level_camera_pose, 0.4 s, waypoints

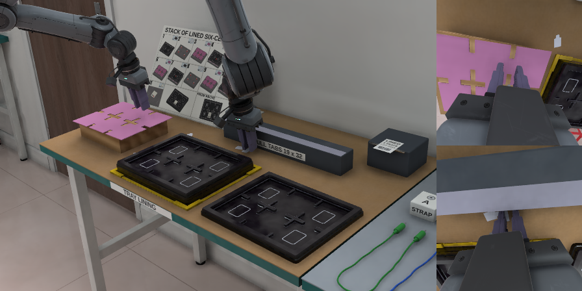R 45 711 1503, 13 98 16, 78 0 -62, 14. L -285 630 1682, 15 98 15, 71 0 -71, 24. Base. Camera 732, -3 42 90, 100 7 0
R511678626513598516578500438014 L429657671515598515571500429024 B500500500

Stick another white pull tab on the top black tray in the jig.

R507678624501600500578500438034
